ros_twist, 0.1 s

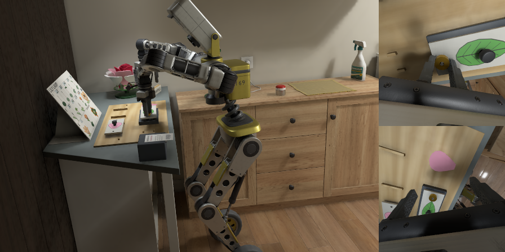R 317 -358 159, 0 0 -100, -93 -37 0, 110. L 358 -97 65, 0 0 -100, -55 -83 0, 29. Base. Camera 535 1754 645, -19 -92 -34, -97 23 -7

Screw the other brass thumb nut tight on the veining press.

right_twist: {linear: {x: 0.000, y: 0.000, z: 0.000}, angular: {x: 0.00, y: 0.00, z: 0.00}}
right_gripper: {position: 0.110}
left_twist: {linear: {x: 0.000, y: 0.000, z: 0.000}, angular: {x: 0.01, y: 0.00, z: -2.21}}
left_gripper: {position: 0.019}
cmd_vel: {linear: {x: 0.000, y: 0.000}, angular: {z: 0.00}}
